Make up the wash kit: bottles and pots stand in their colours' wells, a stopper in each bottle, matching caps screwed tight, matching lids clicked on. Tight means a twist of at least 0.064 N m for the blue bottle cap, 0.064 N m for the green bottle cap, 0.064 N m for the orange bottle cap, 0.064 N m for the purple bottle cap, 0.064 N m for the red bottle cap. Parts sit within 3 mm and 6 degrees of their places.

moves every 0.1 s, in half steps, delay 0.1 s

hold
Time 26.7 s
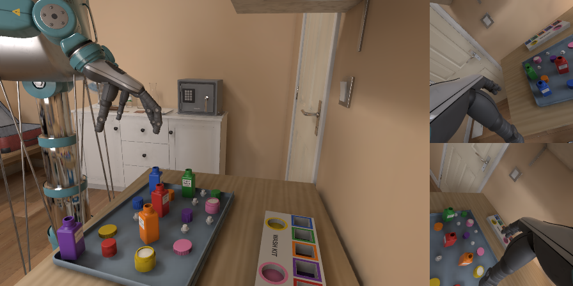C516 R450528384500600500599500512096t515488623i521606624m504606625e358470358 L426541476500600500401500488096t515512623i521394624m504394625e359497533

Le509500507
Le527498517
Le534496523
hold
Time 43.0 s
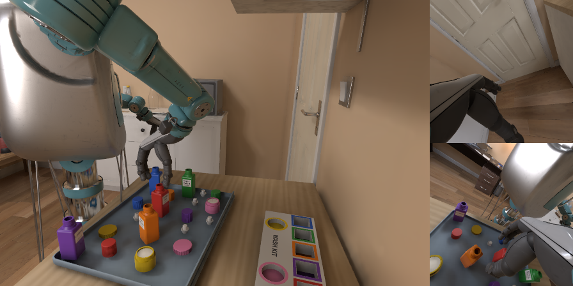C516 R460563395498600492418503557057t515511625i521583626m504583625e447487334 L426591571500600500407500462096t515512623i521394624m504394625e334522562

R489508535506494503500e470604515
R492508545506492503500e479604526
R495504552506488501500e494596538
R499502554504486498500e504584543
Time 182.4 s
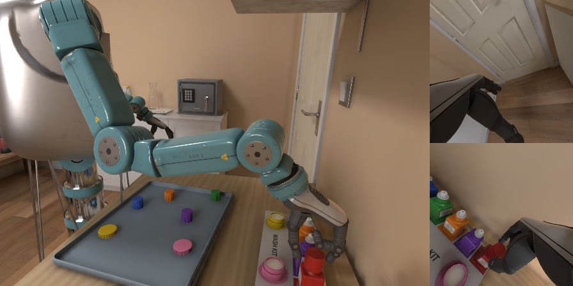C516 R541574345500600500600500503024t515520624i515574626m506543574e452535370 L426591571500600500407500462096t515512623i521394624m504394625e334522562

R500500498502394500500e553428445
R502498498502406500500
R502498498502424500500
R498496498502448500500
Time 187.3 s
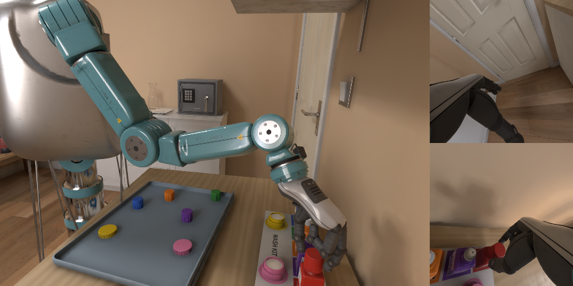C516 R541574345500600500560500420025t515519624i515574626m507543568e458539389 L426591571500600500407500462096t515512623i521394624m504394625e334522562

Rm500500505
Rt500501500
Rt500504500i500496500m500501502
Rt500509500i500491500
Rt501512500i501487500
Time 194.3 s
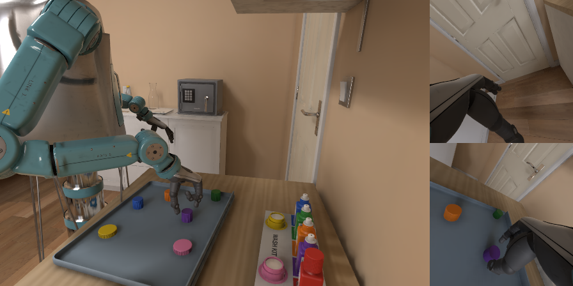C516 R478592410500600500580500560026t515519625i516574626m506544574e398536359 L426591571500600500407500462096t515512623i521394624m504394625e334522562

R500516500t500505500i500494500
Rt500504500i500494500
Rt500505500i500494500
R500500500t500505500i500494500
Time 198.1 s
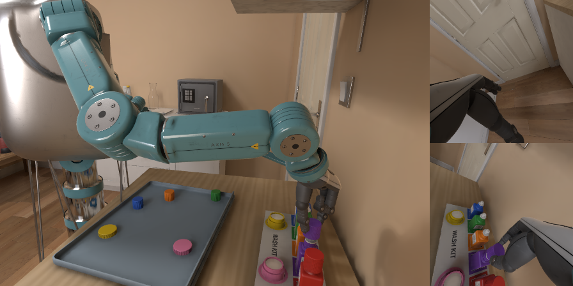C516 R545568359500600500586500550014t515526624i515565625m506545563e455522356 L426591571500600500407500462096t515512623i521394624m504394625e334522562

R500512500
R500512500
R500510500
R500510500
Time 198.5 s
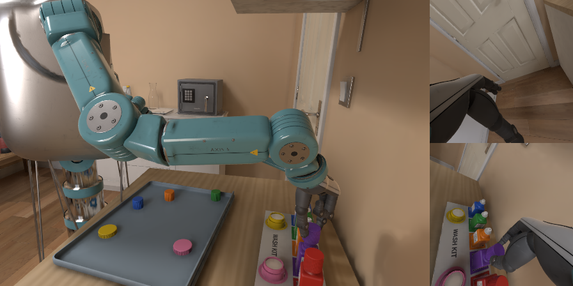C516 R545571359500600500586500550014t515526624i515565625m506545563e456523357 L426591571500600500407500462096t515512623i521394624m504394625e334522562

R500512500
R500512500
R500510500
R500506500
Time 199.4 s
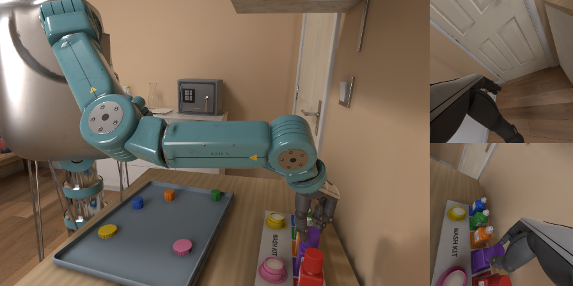C516 R545573359500600500586500550014t515526624i515565625m506545563e456523357 L426591571500600500407500462096t515512623i521394624m504394625e334522562

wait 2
R500502500500520500500
R500502500500542500500
R500502500500570500500
R500502500500592500500e469542525
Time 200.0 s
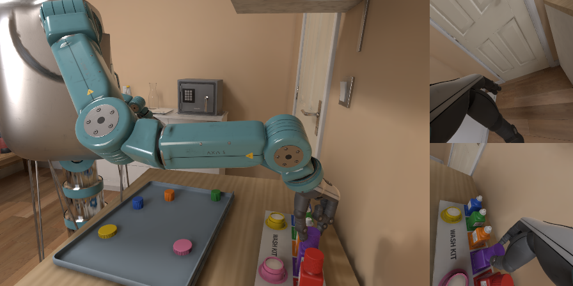C516 R545573359499600500595501532014t515526624i515565625m506545563e451527357 L426591571500600500407500462096t515512623i521394624m504394625e334522562

R500502500500604500500
R500502500500608500500
R500502498500610500500
R500502498498612500500
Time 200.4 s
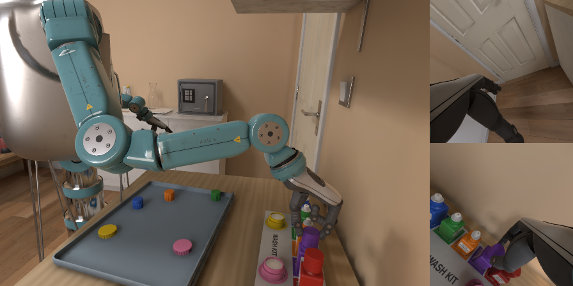C516 R545573359499600501591501459014t514526624i515565625m506545563e451535369 L426591571500600500407500462096t515512623i521394624m504394625e334522562

R500502500498612500500
R498502500498610500500
R498502500498610502500
R498502502500610502500
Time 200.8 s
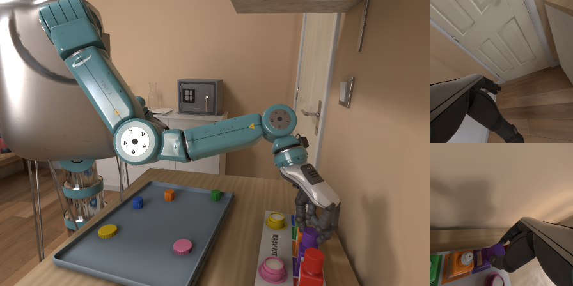C516 R545573358501600501534500406014t514526624i515565625m506545563e465533386 L426591571500600500407500462096t515512623i521394624m504394625e334522562

R498502502498596502500
R500502502498574502500
R498500502500544500500
hold
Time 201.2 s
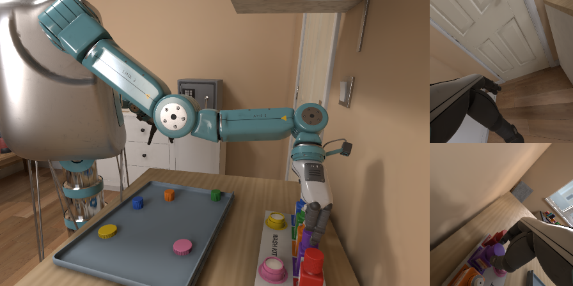C516 R544573358500600500472500404014t514526624i515565625m506545563e479519393 L426591571500600500407500462096t515512623i521394624m504394625e334522562

hold
hold
R502502500500496500500t501511497i502490497
R502502500500492500500t500501500i500499500
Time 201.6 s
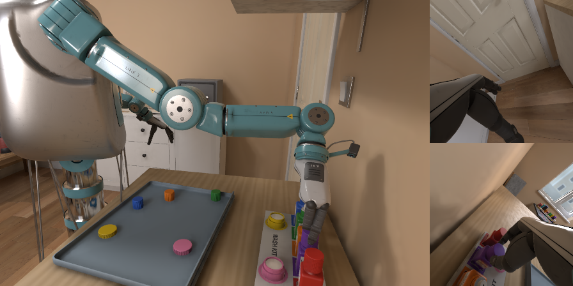C516 R544573358500600500469500405014t514526624i515565625m506545563e479519393 L426591571500600500407500462096t515512623i521394624m504394625e334522562

R500502500500484500500t500499500i500501500
R500500500500472500500t500498500i500501500
R500502500500444500500t500498500i500502500
R500502502500418500500t500498500i500502500
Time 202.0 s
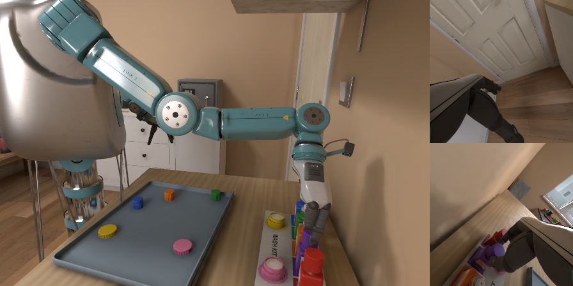C516 R545573358500600500485500401018t515523624i515567625m506545563e473526391 L426591571500600500407500462096t515512623i521394624m504394625e334522562

R500500502500404500500t500495500i500507500m500499504e419562446
R500498502500400500500t500496500m500498507
R500500500500400500500t500498500i500504500m500498508
R500500500500402500500m500500506
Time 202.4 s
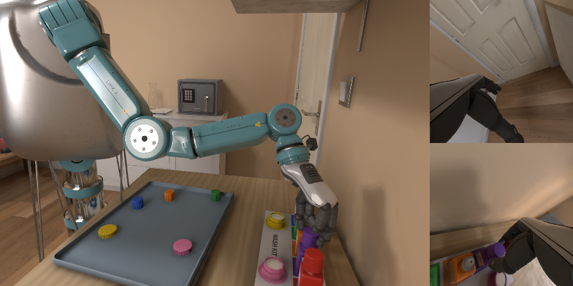C516 R544573359500600500552500415024t514519624i515573626m506543568e457537379 L426591571500600500407500462096t515512623i521394624m504394625e334522562

R500498498502402500500t501501500m500501504
R502498498502400500500m500501503
R502498498502400498500
R500500498502402498500
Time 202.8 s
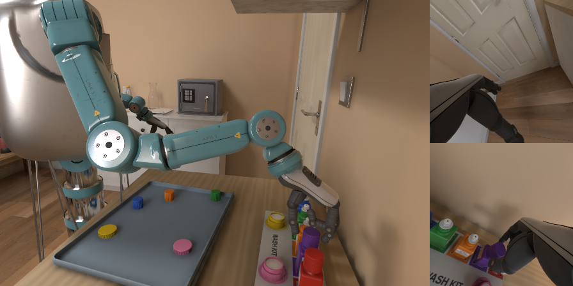C516 R544573359499600499596501471024t515520624i515574626m506544573e449533364 L426591571500600500407500462096t515512623i521394624m504394625e334522562

R500500498502402500500
R502500496502402500500
R502498496502402500500
R502496496502404500500
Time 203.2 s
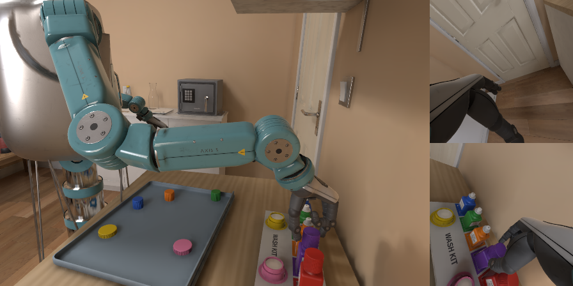C516 R544574359499600499591501542024t515520624i515574626m506544574e455523356 L426591571500600500407500462096t515512623i521394624m504394625e334522562

R502496498502418500500
R502498500502438498500
R500498500500464498500
hold
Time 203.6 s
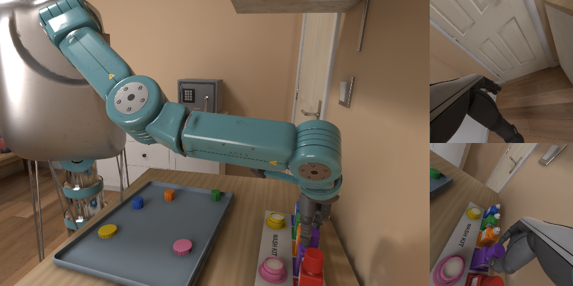C516 R545573359500600501557499582024t515520624i515574626m506544574e469513361 L426591571500600500407500462096t515512623i521394624m504394625e334522562

hold
hold
R500502500500504500500t500503500i500497500
R500502500500508500500t500508500i500491500
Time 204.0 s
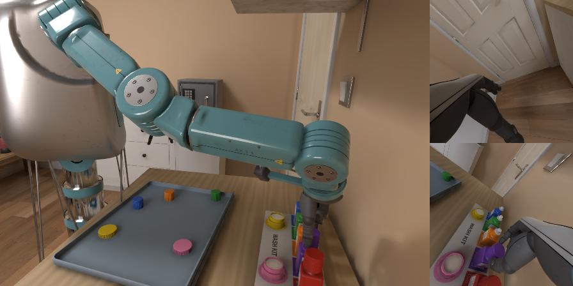C516 R544573359500600500555500584024t515520624i515574626m506544574e469513361 L426591571500600500407500462096t515512623i521394624m504394625e334522562

R500500500500516502500t500512500i501487500
R500500500500528502500t500503500i500496500
R500500498500554500500t501505498i501494498m500500499
R498502500500578500500t501512496i502488495m500500497e420552474
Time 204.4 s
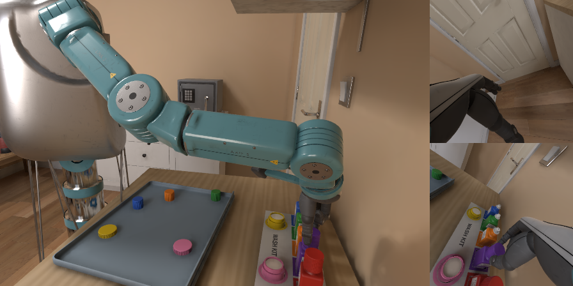C516 R545573359499600500568501573016t515525625i515567626m506544574e461518358 L426591571500600500407500462096t515512623i521394624m504394625e334522562

R498502502500592500500t502519494i503483494
R500500502500596498500t502518495i502484495m500500497
R502500502500598498500m500500497e462544518
R502498500500598498500m500500497
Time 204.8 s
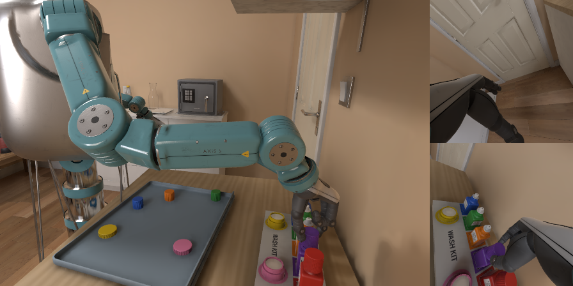C516 R544573359499600500599501516013t515527624i516566625m506544570e449528357 L426591571500600500407500462096t515512623i521394624m504394625e334522562

R502498500500598500500m500500497
R502500500500598500500
R500500500500600500500m500500497
R500500502500600500500
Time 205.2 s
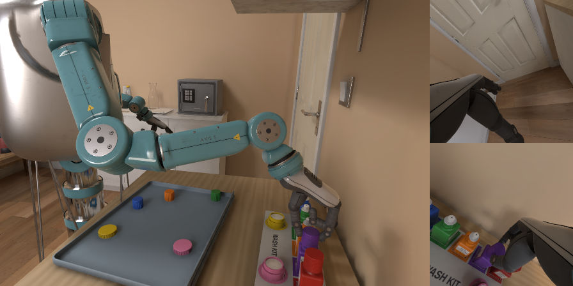C516 R544573359500600500585500448013t515527624i516566625m507544567e452535369 L426591571500600500407500462096t515512623i521394624m504394625e334522562

R502500502500600502500m500500497
R502500502500598502500
R500500502500598502500
R500500502500596502500t503517495m500501499
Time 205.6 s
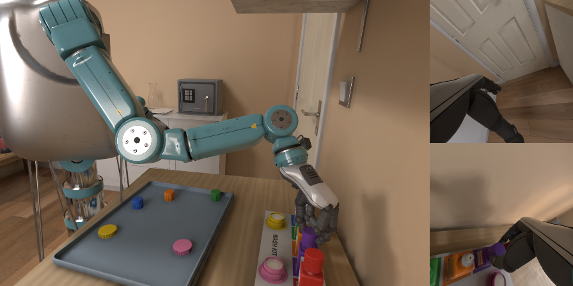C516 R544573358501600501529501404013t515527624i516566625m507544564e465532385 L426591571500600500407500462096t515512623i521394624m504394625e334522562

R500498504498586502500
R502498504498572502500
R500498502500544502500
R500498500500518500500
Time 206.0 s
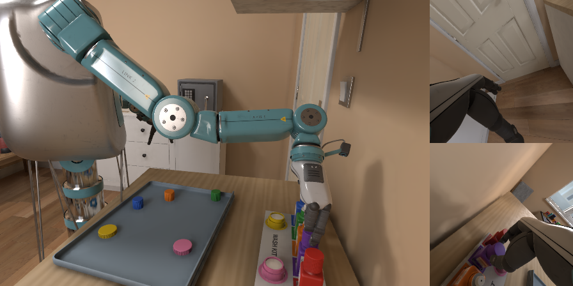C516 R545573359500600500472500404014t516527624i515566625m507545563e479519392 L426591571500600500407500462096t515512623i521394624m504394625e334522562

hold
R500500500
Rt502514497i502487497
R500500500500496500500t501505499i501495499
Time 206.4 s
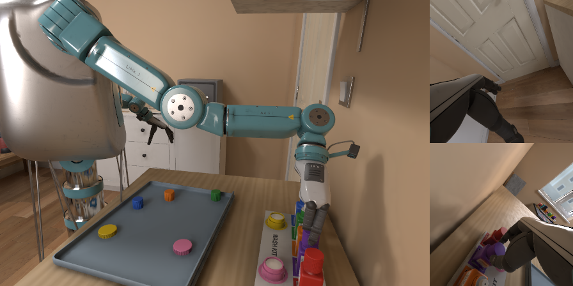C516 R544573359500600500468500405014t516527624i516566625m507545563e480518393 L426591571500600500407500462096t515512623i521394624m504394625e334522562

R500500500500492500500t500499500i500501500
R500500500500484500500t500499500
R500500500500474500500t500498500i500501500
R500500500500448500500t500498500i500502500
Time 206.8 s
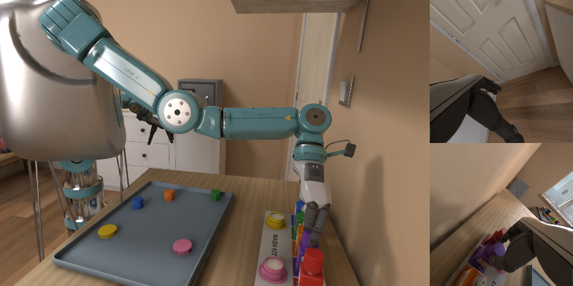C516 R544573359500600500480500402017t516525624i515568625m507545563e476523392 L426591571500600500407500462096t515512623i521394624m504394625e334522562

R500500500500420500500t500496500i500503500
R498500500500404500500i500503500e417560442
R498500500500400500500m500499503
R500500500500400500500i500502500m500499507
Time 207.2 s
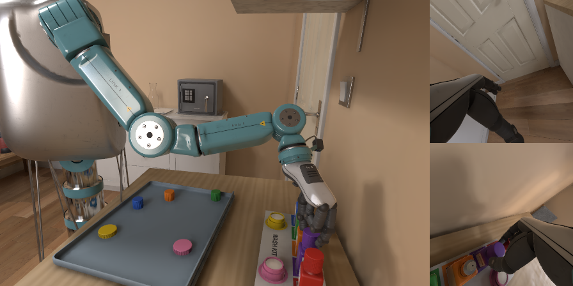C516 R544573359500600500543500410022t516521624i515572625m507545564e461535381 L426591571500600500407500462096t515512623i521394624m504394625e334522562

R500500500502400500500t500499500m500498507
R502500500502402500500m500500506
R502500498502402500500i500501500m500500505
R500500498502400500500
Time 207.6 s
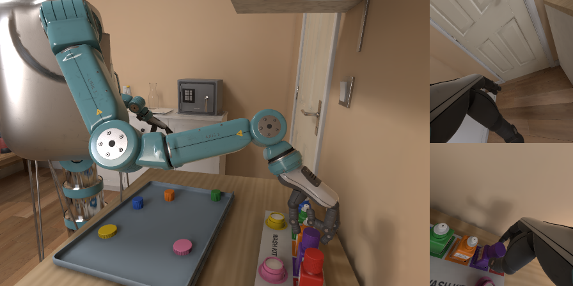C516 R544574359499600499592501461023t516521624i515573625m507543572e450534366 L426591571500600500407500462096t515512623i521394624m504394625e334522562

R500498498502400498500t500499500
R502498498502402498500
R502500496502402500500
R502498496502402500500
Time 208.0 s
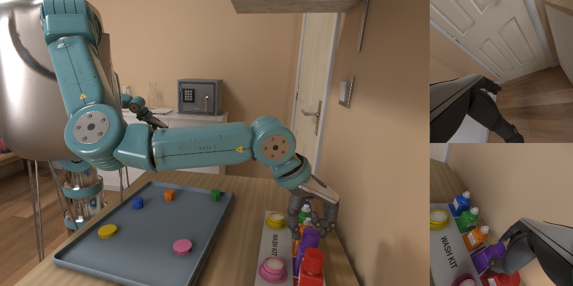C516 R544574359499600499595501532024t515520624i515574625m507543574e451525355 L426591571500600500407500462096t515512623i521394624m504394625e334522562

R502498498502404500500
R502498498502416500500
R502498500502434500500
R500498502500462498500
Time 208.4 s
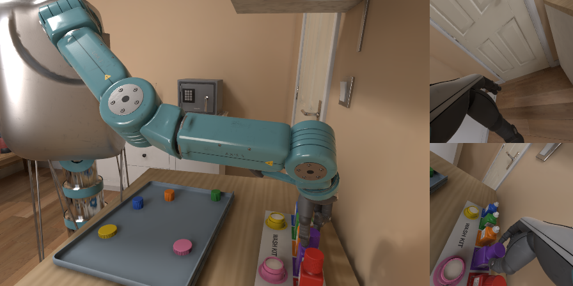C516 R545573359500600500560500580024t515520624i515574625m507543574e468513360 L426591571500600500407500462096t515512623i521394624m504394625e334522562

R498500500500484500500
hold
hold
R500500500498504500500t500502500i500498500
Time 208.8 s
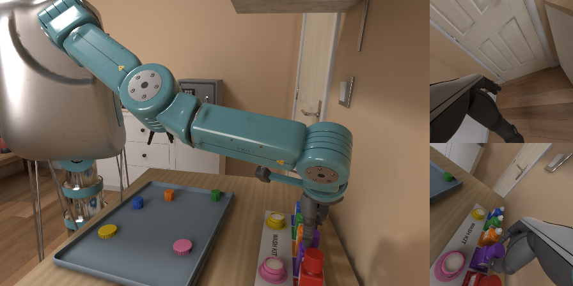C516 R544573359500600501554500584024t515520624i515574625m507543574e471511362 L426591571500600500407500462096t515512623i521394624m504394625e334522562

R500500500498508500500t500507500i500493500
R500500500500516500500t500511500i500488500
R500500500500528500500t500511500i500489500
R500502500500554500500t500501500i500497499
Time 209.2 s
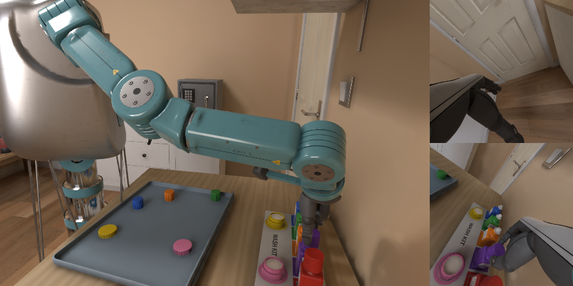C516 R544573359500600500563500577015t515526625i515567626m507543574e465515359 L426591571500600500407500462096t515512623i521394624m504394625e334522562

R498502498500580500500t501508498i501491497m500500498
R498502500500594500500t502515495i503485494m500500497e422548478
R500502502500596498500t502517495i502484495m500500497
R502502502500598498500t502519495i502482495m500500497
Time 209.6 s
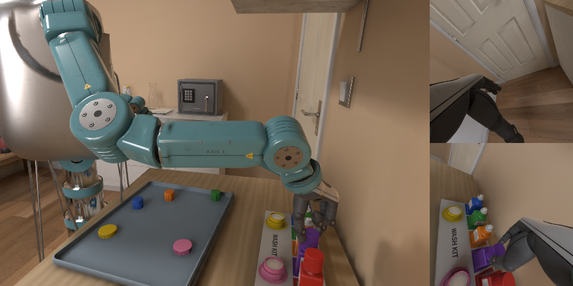C516 R544573359499600499597501525014t515526624i516566625m507543571e451525354 L426591571500600500407500462096t515512623i521394624m504394625e334522562

R500500500500598498500m500500497
R500500500500598498500m500500497
R500500500500600500500m500500497
R502502500500600500500
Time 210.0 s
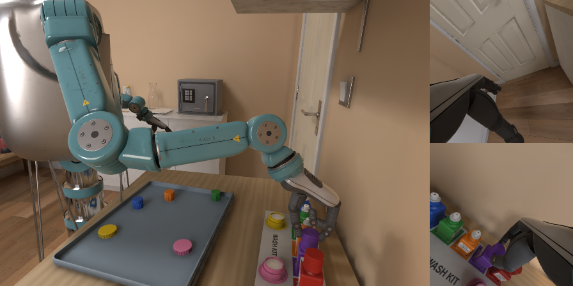C516 R544573359500600500590500456013t515527624i515566625m507544568e450533363 L426591571500600500407500462096t515512623i521394624m504394625e334522562

R502502500500598500500m500500497
R500500500500598502500
R500500500500600502500m500500497
R500502502500600502500
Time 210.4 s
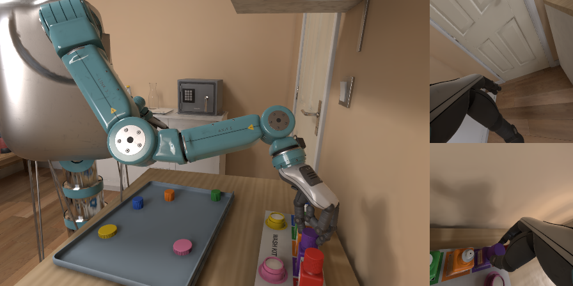C516 R544573358501600501538500408013t515527624i515566625m507544564e461534379 L426591571500600500407500462096t515512623i521394624m504394625e334522562

R500502502500596502500
R500500502500586502500m500501499
R500500502500572502500
R500500502498544502500
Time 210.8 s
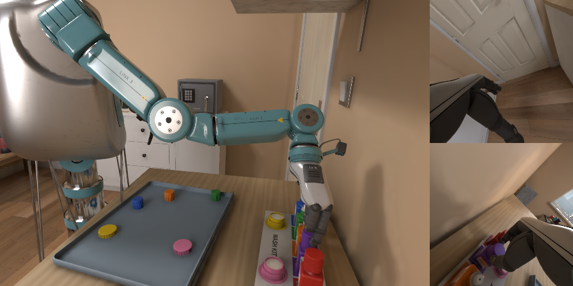C516 R544574359500600501476501403014t515527624i515566625m507544563e477521391 L426591571500600500407500462096t515512623i521394624m504394625e334522562

hold
R500500500500502500500
hold
R500500500t502515496i503486496
